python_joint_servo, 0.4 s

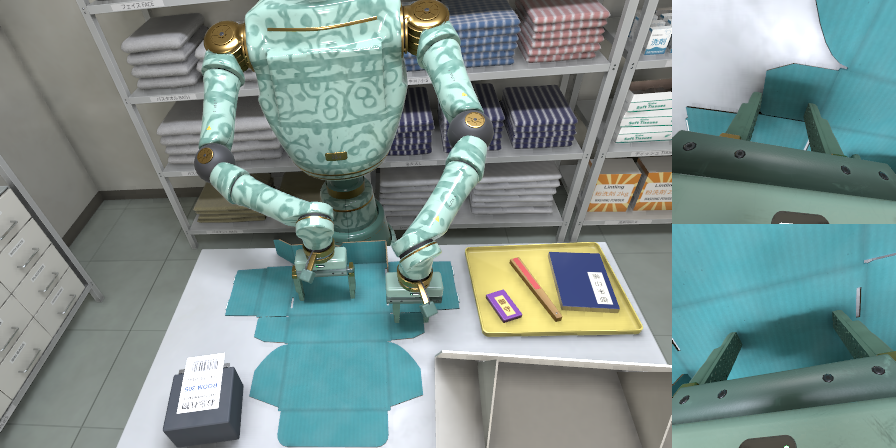R joints 63 9 -82 70 83 -94 90, 497 -24 16, 10 0 -99, 1 -100 0, 109. L joints 71 17 -86 50 101 -85 59, 569 165 15, -1 -5 -100, 0 -100 5, 52. Torso joints 381. Base. Camera 1160 119 827, -74 -11 -66, -4 99 -11
right.servo_j([1.104, 0.154, -1.437, 1.224, 1.444, -1.646, 1.575])
right.gripper.move(0.109)
left.servo_j([1.233, 0.303, -1.503, 0.881, 1.764, -1.482, 1.023])
left.gripper.move(0.052)
torso.move(0.381)
base.move(0.000, 0.000, 0.000)

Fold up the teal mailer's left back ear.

right.servo_j([1.095, 0.145, -1.443, 1.201, 1.431, -1.633, 1.561])
right.gripper.move(0.110)
left.servo_j([1.266, 0.351, -1.464, 0.986, 1.827, -1.517, 1.061])
left.gripper.move(0.050)
